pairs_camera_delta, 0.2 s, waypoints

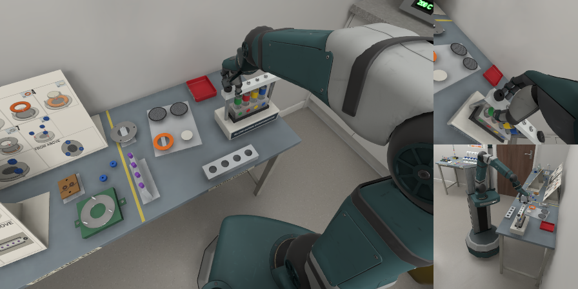R 55 -183 642, 12 48 87, -43 -77 48, 39, tips 16 22 124, 25 79 126, 6 73 125. Base. Camera 1462, 0 -53 -85

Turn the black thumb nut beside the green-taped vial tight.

position x=-7 y=-26 z=+17 grip=-5 thumb thumb_x=+0 thumb_y=+0 thumb_z=+0 index index_x=-1 index_y=-9 index_z=-1 middle middle_x=+0 middle_y=-1 middle_z=+0 | base forward=+0 left=+0 turn_left=-0.1
